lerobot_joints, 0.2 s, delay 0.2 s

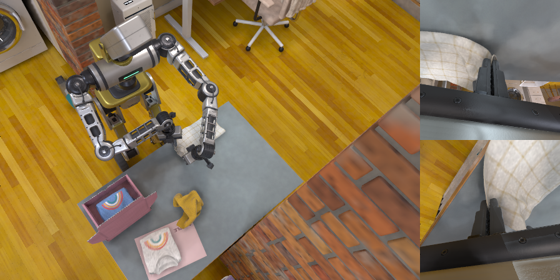R joints 63 10 -78 103 53 -96 118, 390 46 39, 21 10 -97, 51 84 19, 3. L joints 76 13 -80 54 101 -97 -134, 486 54 52, -40 -22 -89, 13 -98 18, 2. Torso joints 430. Base. Camera 971 -295 1546, -30 30 -90, 57 82 8
{"right_j1.pos": 62.6, "right_j2.pos": 10.4, "right_j3.pos": -78.1, "right_j4.pos": 103.4, "right_j5.pos": 52.6, "right_j6.pos": -95.6, "right_j7.pos": 117.9, "right_grip.pos": 2, "left_j1.pos": 76.3, "left_j2.pos": 12.8, "left_j3.pos": -80.4, "left_j4.pos": 53.6, "left_j5.pos": 100.6, "left_j6.pos": -97.1, "left_j7.pos": -133.8, "left_grip.pos": 2, "t1.pos": 430.2, "forward.pos": 0.0, "left.pos": 0.0, "turn_left.pos": 0.0}

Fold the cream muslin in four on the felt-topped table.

{"right_j1.pos": 65.9, "right_j2.pos": 10.4, "right_j3.pos": -80.7, "right_j4.pos": 107.2, "right_j5.pos": 50.5, "right_j6.pos": -95.5, "right_j7.pos": 110.0, "right_grip.pos": 2, "left_j1.pos": 78.9, "left_j2.pos": 12.2, "left_j3.pos": -81.7, "left_j4.pos": 55.2, "left_j5.pos": 98.9, "left_j6.pos": -99.9, "left_j7.pos": -129.2, "left_grip.pos": 4, "t1.pos": 430.1, "forward.pos": 0.1, "left.pos": 0.0, "turn_left.pos": 0.0}
